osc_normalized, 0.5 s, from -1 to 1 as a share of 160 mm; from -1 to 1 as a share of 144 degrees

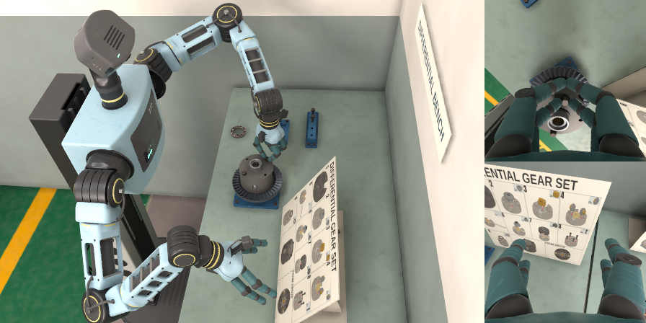R 469 -340 260, 69 19 -70, 27 -96 0, 112, tips 18 -66 131, 19 65 131, -19 65 132, -19 -66 131. L 436 139 139, -1 0 -100, 86 -51 -1, 0, tips 18 8 129, 19 -6 128, -19 -12 131, -19 13 130. Base. Camera 576 -836 1223, -16 64 -75, 99 14 -8

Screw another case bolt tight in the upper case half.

[0.000, 0.000, 0.000, 0.000, 0.000, 0.000, -0.99, 0.000, 0.000, 0.000, 0.000, 0.000, 0.000, 0.000, 0.000, 0.000, 0.000, 0.000, 0.000, 0.019, -0.119, -0.001, -0.005, 0.000, -0.441, 0.98, 0.000, 0.036, 0.017, 0.000, -0.058, 0.025, 0.000, -0.058, 0.024, 0.000, 0.059, 0.029, 0.000, 0.000, 0.000]
